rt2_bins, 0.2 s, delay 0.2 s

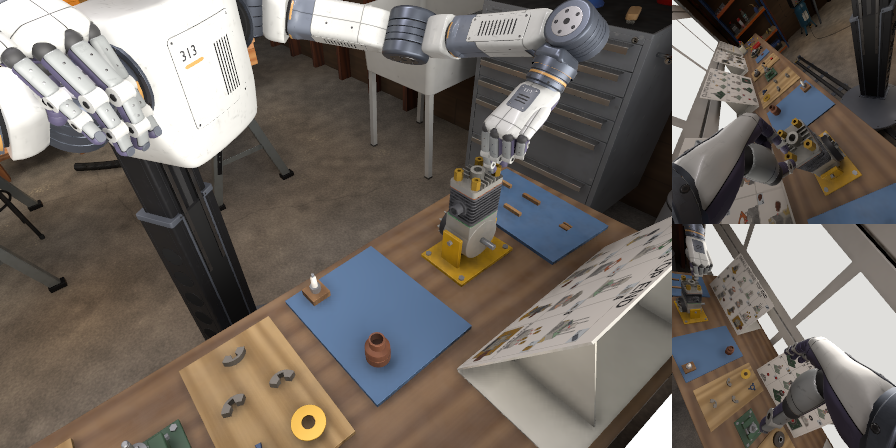R 292 -345 494, 0 0 -100, 100 0 0, 96, tips 15 -12 123, 21 106 124, 4 106 125, -13 107 122, -28 104 102. L 618 86 221, -1 0 -100, 55 84 0, 3, tips 16 -34 124, 16 -59 125, 7 -45 62, -10 -43 56, -22 -41 51. Base. Camera 659 -577 668, -37 65 -67, 91 41 -10

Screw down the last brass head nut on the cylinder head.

0 128 128 128 128 128 128 0 128 128 128 128 128 128 128 128 128 128 128 128 128 128 128 128 128 129 128 128 211 230 128 128 128 128 128 128 128 128 128 128 128 128 128 128 128 128 128 128
